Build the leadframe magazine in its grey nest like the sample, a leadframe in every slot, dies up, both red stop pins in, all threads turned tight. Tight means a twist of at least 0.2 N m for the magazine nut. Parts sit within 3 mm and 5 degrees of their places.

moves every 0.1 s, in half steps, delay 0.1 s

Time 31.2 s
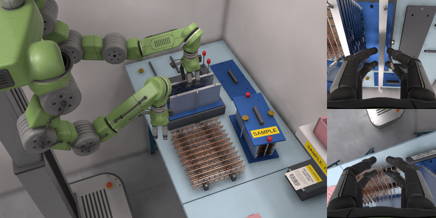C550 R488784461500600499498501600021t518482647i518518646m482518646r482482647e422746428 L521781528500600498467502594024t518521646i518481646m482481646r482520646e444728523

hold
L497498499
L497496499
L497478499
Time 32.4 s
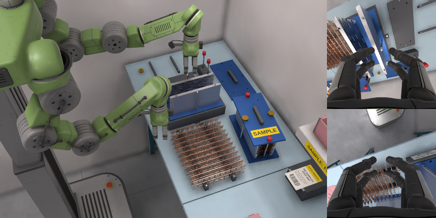C550 R488784460500600499498501600021t518482647i518518646m482518646r482482647e422746428 L521764534499600498508502600032t518524646i518476647m482476647r482524647e445716526

L499498532502564499500
L499498532499564498500
L499498532499564498500
L499498532501564497500e506498515
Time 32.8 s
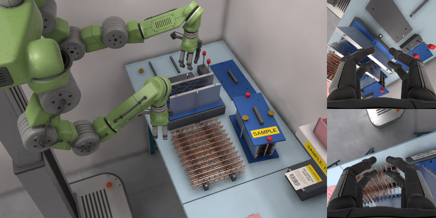C550 R488784461500600499498501600021t518482647i518518646m482518646r482482647e422746428 L521765541499600499551501586032t519524646i518476647m482476647r482524647e446712529

L497498533502564499500e505500513
L499500532502564499500e506502515
L500498530500562500500e506496515
L498498526500550500500
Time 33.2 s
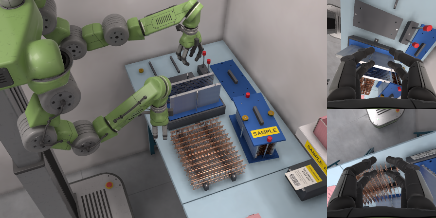C550 R488784461500600499498501600021t518482647i518518646m482518646r482482647e422746428 L521765547499600500584501554032t518524646i518476647m482476647r482524647e446712531

L499496519499536498500
L497498508501520497500
L496498502502508499500
hold
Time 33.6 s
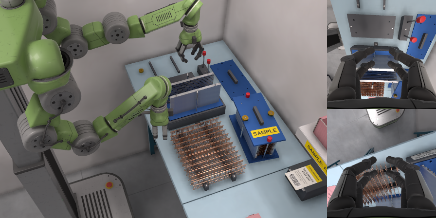C550 R488784461500600499498501600021t518482647i518518646m482518646r482482647e422746428 L521765551500600500594500533032t519524646i518476647m482476647r482524647e447711533

hold
hold
B504500500
B512500500
B522500500
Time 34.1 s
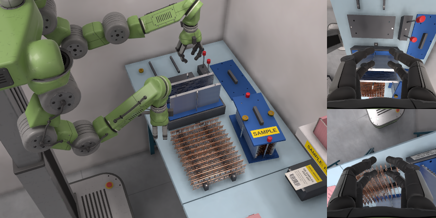C550 R488784461500600499498501600021t518482647i518518646m482518646r482482647e423746428 L521764551500600500594500533032t519524646i518476647m482476647r482524647e447711533

B531500500
B538500500
B545500499
B549500499
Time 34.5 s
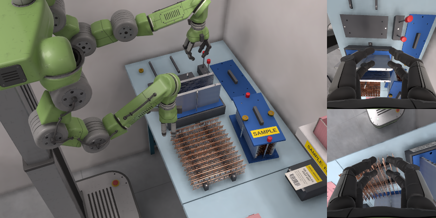C550 R501784465500600499498501600021t518482647i518518646m482518646r482482647e439747434 L535764555500600500594500533032t519524646i518476647m482476647r482524647e463711539

B552500500
B552500500
B552500500
B549500499
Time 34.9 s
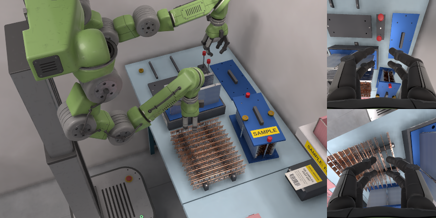C550 R519784471500600499498501600021t518482647i518518646m482518646r482482647e454746439 L553765562500600500594500533032t518524646i518476647m482476647r482524647e478711544

B544500500
B538500500
B531500500
B523500499
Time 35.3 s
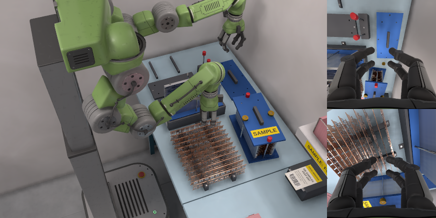C550 R537784478500600499498501600021t518482647i518518646m482518646r482482647e471746445 L571765568500600500594500533032t519524646i518476647m482476647r482524647e495711550

B514500500
hold
hold
hold
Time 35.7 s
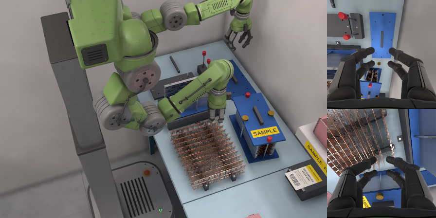C550 R544784480500600499498501600021t518482647i518518646m482518646r482482647e477746447 L578765570500600500594500533032t519524646i518476647m482476647r482524647e502711552

hold
L501502502
hold
hold
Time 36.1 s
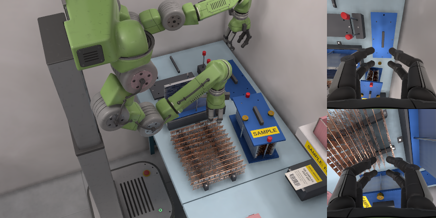C550 R543784479500600499498501600021t518482647i518518646m482518646r482482647e478746447 L576765570500600500594500533032t518524646i518476647m482476647r482524647e502711552

hold
hold
hold
L496518497
